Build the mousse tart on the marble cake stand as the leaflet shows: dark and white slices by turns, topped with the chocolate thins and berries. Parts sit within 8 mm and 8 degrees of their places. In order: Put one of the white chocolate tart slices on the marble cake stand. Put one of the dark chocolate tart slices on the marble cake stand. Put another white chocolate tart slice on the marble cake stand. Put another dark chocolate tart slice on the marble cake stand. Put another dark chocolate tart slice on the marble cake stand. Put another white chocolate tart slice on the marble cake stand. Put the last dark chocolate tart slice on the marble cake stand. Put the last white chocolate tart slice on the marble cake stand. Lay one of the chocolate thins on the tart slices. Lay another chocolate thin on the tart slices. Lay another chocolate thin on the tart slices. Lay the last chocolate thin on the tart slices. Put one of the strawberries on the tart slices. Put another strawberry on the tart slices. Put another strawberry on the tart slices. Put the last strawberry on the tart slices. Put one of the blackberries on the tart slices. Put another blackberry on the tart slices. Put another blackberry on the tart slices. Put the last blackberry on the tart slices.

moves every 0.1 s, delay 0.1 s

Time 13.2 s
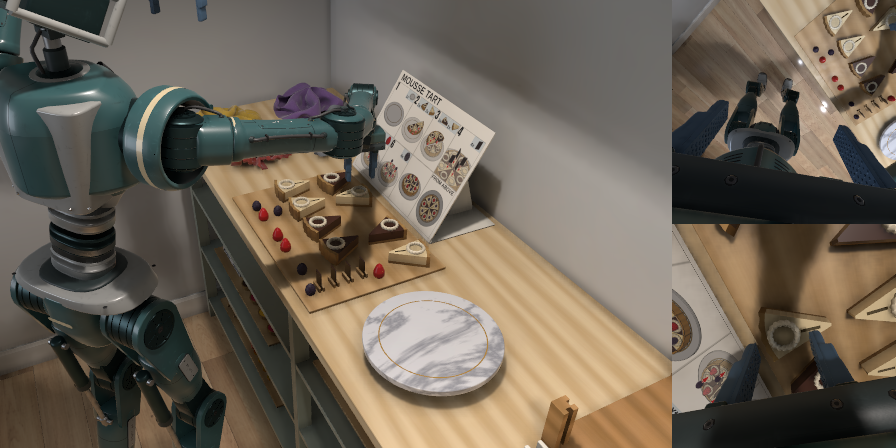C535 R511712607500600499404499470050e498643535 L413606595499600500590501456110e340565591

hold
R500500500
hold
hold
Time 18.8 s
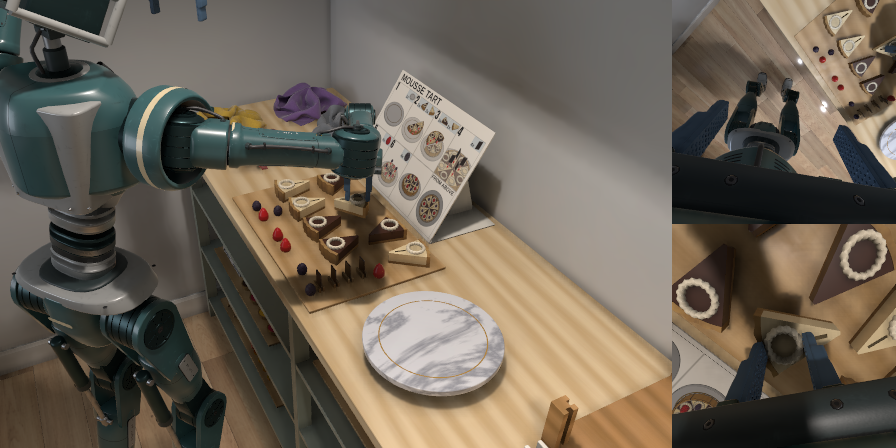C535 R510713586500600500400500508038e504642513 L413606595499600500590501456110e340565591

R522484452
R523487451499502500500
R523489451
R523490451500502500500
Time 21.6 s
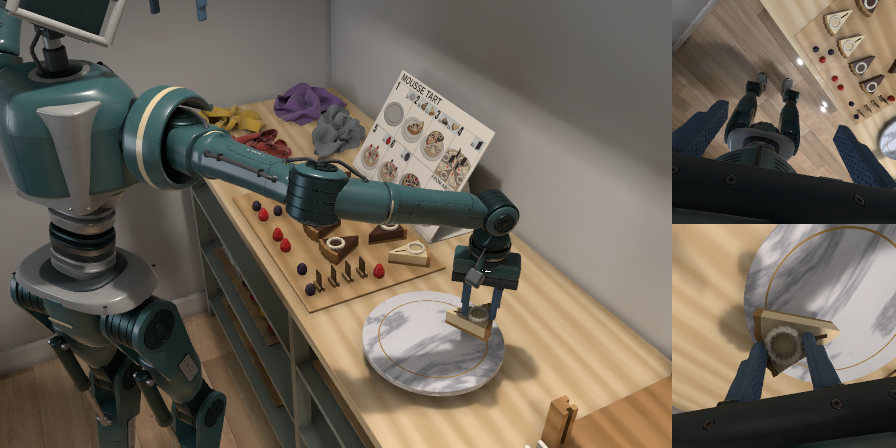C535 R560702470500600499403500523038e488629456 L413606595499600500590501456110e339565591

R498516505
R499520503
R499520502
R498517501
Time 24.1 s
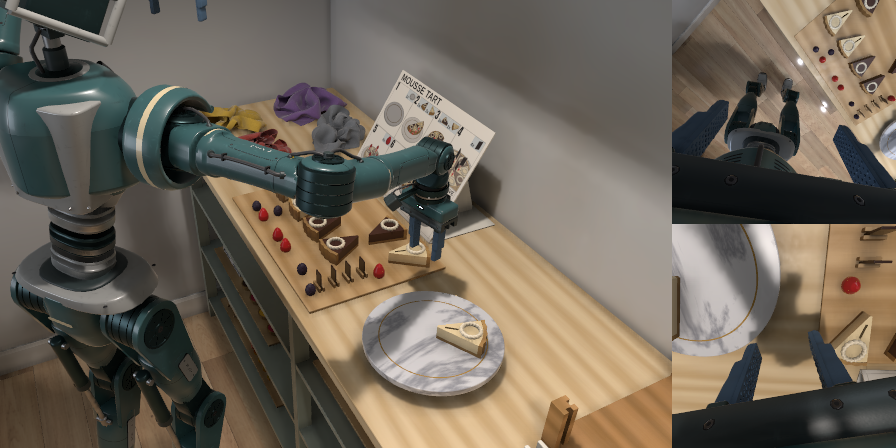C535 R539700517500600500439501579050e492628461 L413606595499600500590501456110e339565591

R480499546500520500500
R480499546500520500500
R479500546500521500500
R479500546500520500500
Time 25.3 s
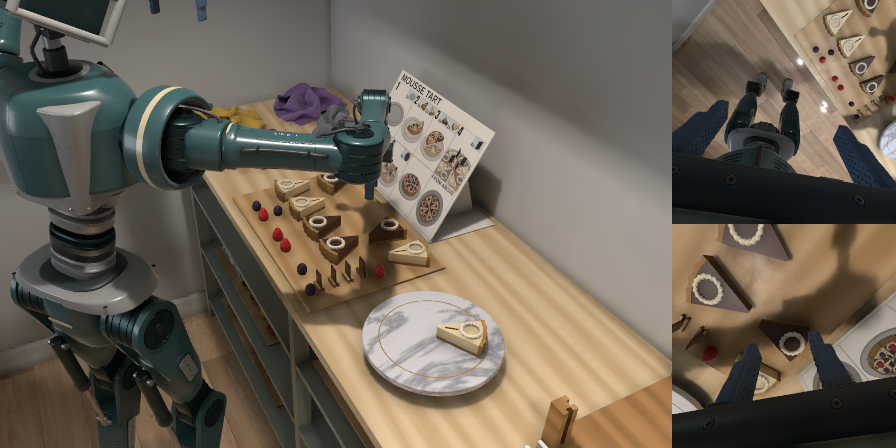C535 R515700575500600499522501597050e505637501 L413606595499600500590501456110e340565591

R479503545500520500500
R479504546501520500500
R480505546501520499500
R479506546500520499500
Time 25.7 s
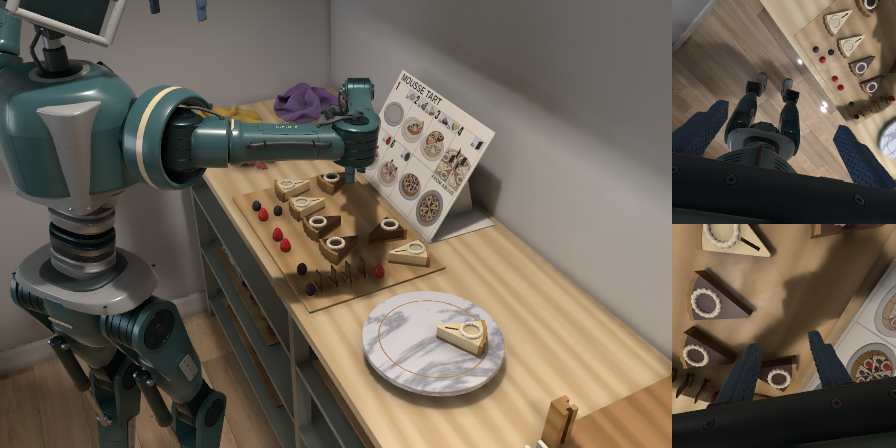C535 R507701594500600499549501587050e504639520 L413606595499600500590501456110e340565591

R479507546500520500500
R479509545500520500500
R481513541500518500500
R482518537500516500500
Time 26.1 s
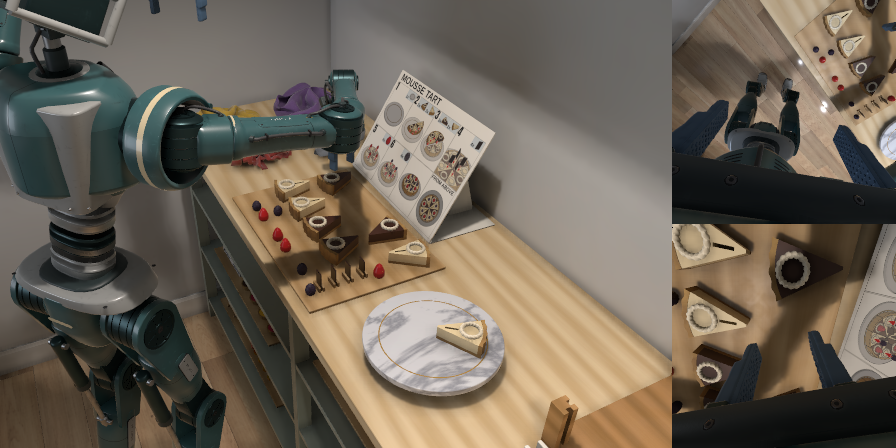C535 R499704614500600499573501569050e496642539 L413606595499600500590501456110e340565591

R488521525501511499500
R494520512501506499500
R500512503
R500505500
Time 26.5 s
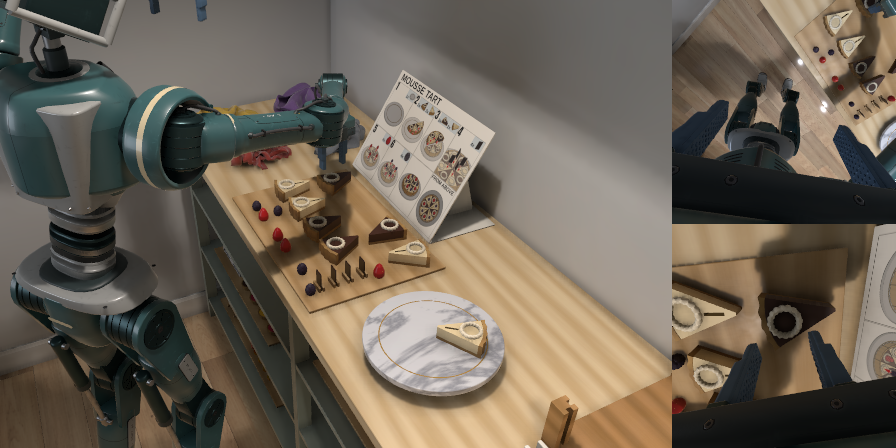C535 R494712625500600500583500555050e488646551 L413606595499600500590501456110e340565591

hold
R500500500
R500500501
R500505503500498500500
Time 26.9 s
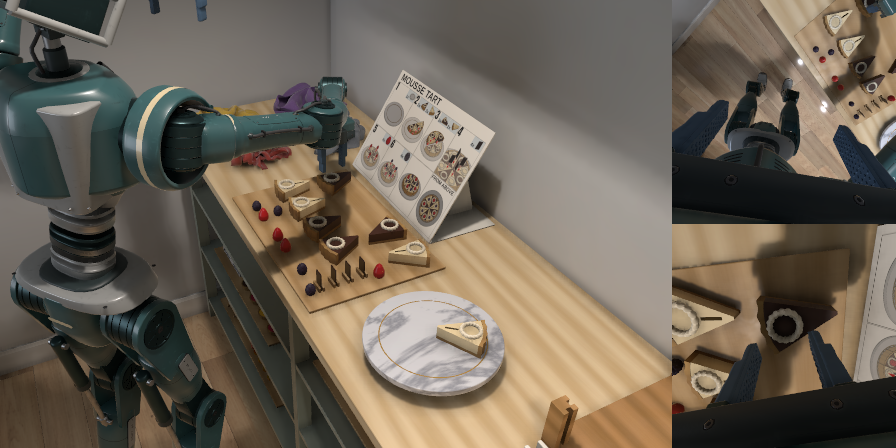C535 R494713625500600500583500555050e488647551 L413606595499600500590501456110e340565591

R498511505500497500500
R498517504500497500500
R499518502
R500515500
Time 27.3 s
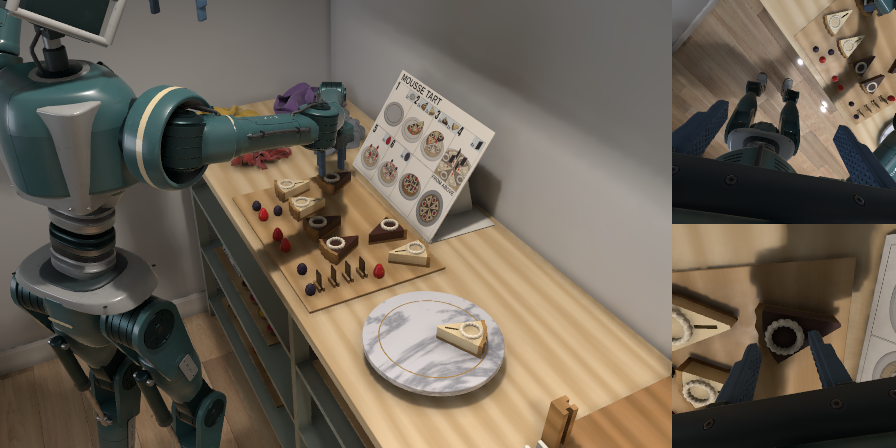C535 R493718627500600500581500558050e486649553 L413606595499600500590501456110e340565591

R500510501
hold
hold
hold
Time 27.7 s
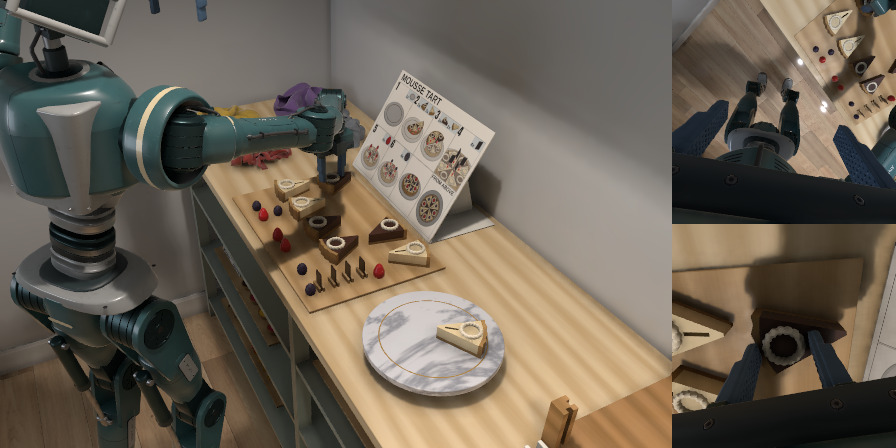C535 R493722627500600500581500558050e484651554 L413606595499600500590501456110e340565591

R501500499500500500497
hold
R500500500500500500497
hold
R500500500500500500497
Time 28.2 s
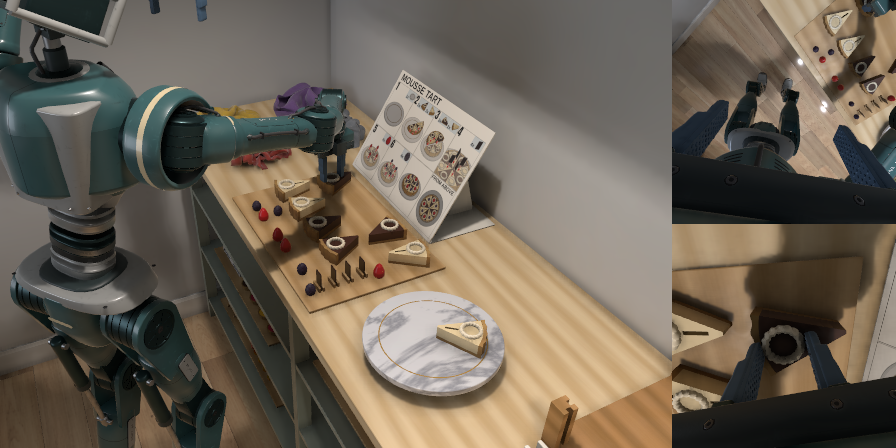C535 R493722627500600500581500558044e485651554 L413606595499600500590501456110e340565591

R500500500
hold
R500500500500500500497
hold
R500500500500500500496
R500500500500500500509
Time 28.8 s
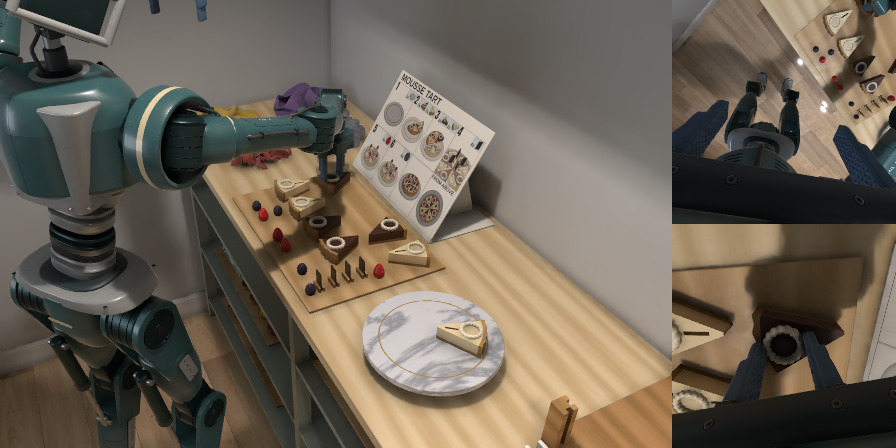C535 R493722627500600500581500558039e484651554 L413606595499600500590501456110e340565591

R500500500500500500497
R500500500500500500509
hold
R500500500500500500509
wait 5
R501491499
R502481495500499500500
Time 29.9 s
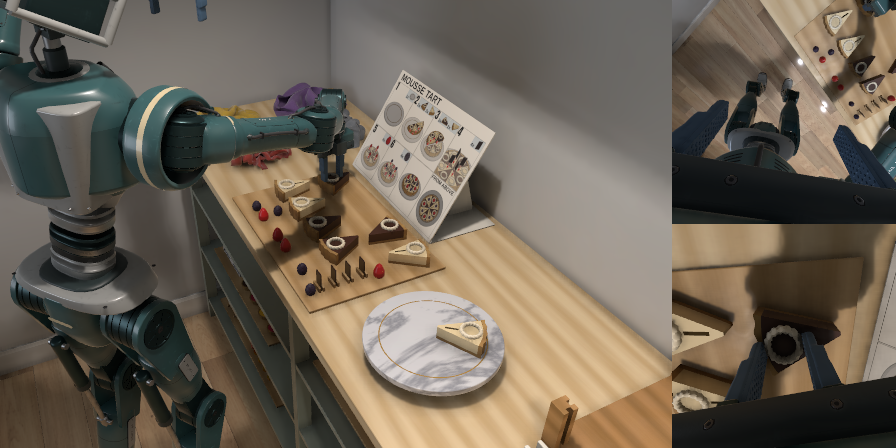C535 R493722627500600500581500558038e484651554 L413606595499600500590501456110e340565591

R507472484500496500500
R511469470500492500500
R516473458500489500500
R519478452500487501500
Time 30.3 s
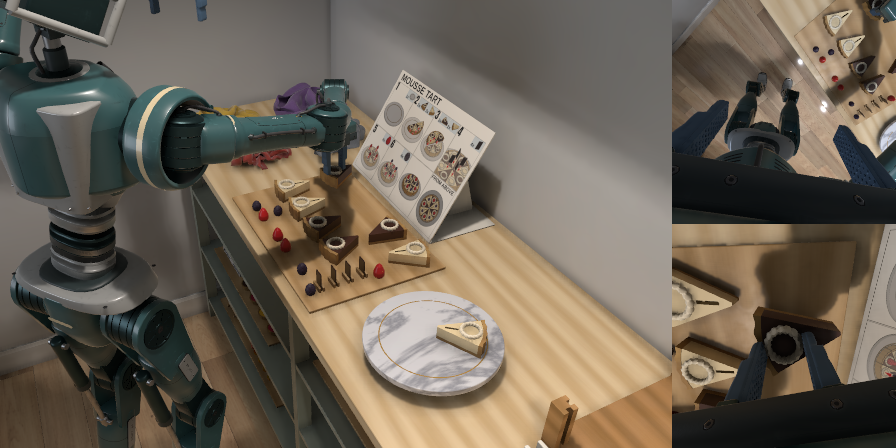C535 R496712620501600500578500563038e492646546 L413606595499600500590501456110e340565591

R520483448500486501500
R520486447500486501500
R521488446499486500500
R521490445499486500500
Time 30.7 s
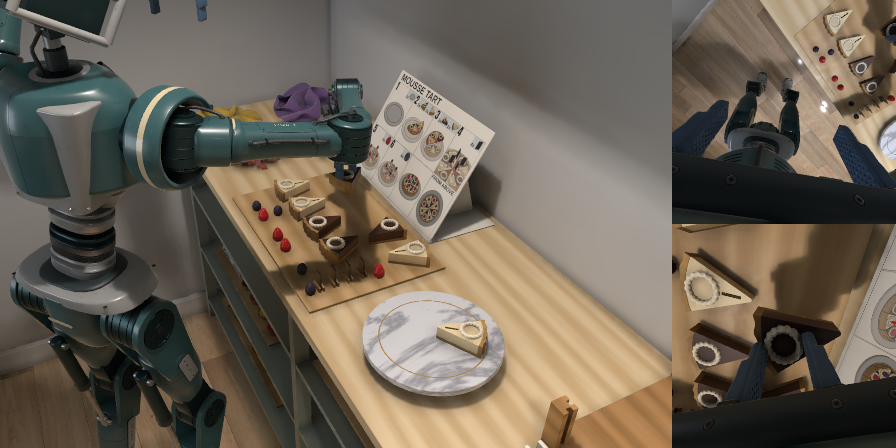C535 R503704599500600501564499577038e502642524 L413606595499600500590501456110e340565591

R520491446499485500500
R520492446500486500500
R520492446500486500500
R520493446500486501500
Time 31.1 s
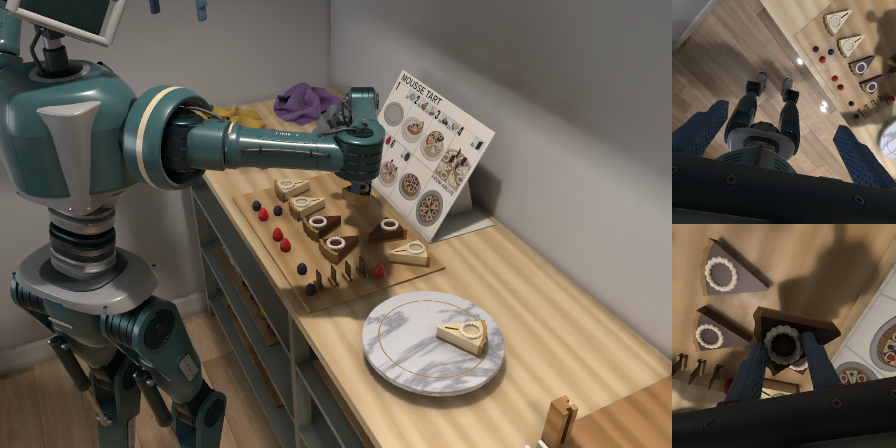C535 R511701576501600500547500588038e505638501 L413606595499600500590501456110e340565591

R521493446499486500500
R521494447499486500500
R521495446500486500500
R520495445500486500500
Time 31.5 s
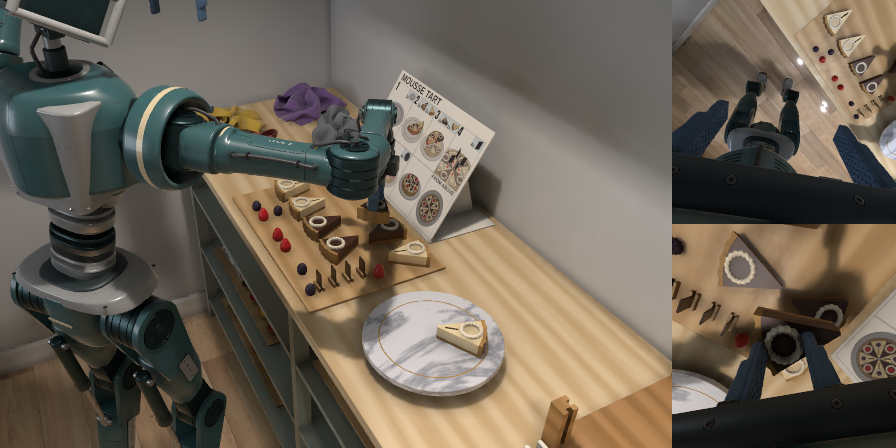C535 R519698553500600500528500596038e502634481 L413606595499600500590501456110e340565591

R520495446500486500500
R520495445500486500500e481492463
R521496445499486500500e480495466
R520496445499485500500
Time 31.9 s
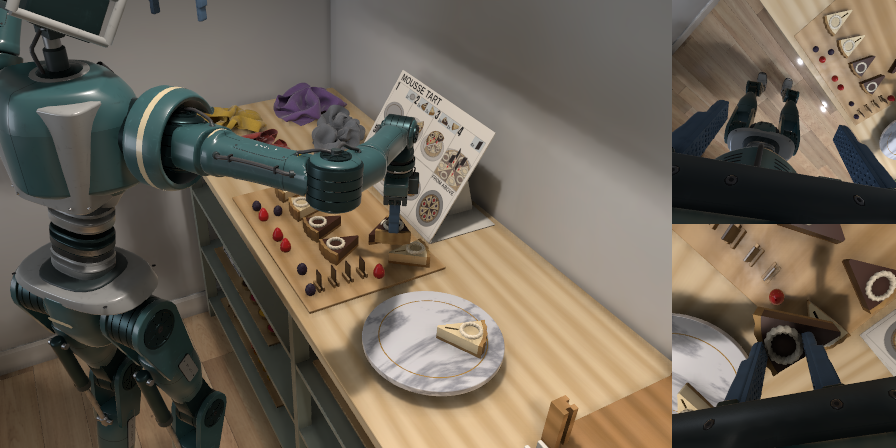C535 R527696530500600500508500600038e494629464 L413606595499600500590501456110e340565591

R520496445500485500500
R520497446500486500500
R520497447500486500500
R520498446499486500500e484499483
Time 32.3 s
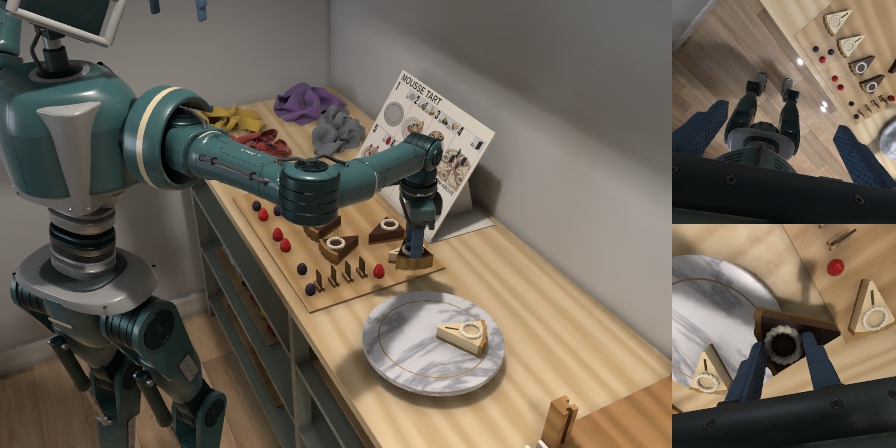C535 R534695507500600500487500599038e485626452 L413606595499600500590501456110e340565591

R520499446500486500500
R520499446500486500500
R520501445500485500500
R519503447500485500500
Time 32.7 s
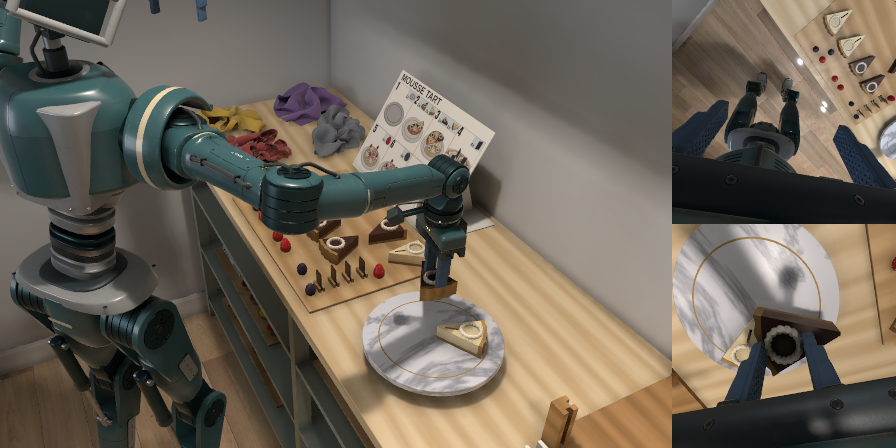C535 R542695484500600500467500595038e479626447 L413606595499600500590501456110e340565591

R518507452499487500500e499505499
R516510459499489499500e503509501
R510515473500493499500e504507502
R505517486500496500500e504506503
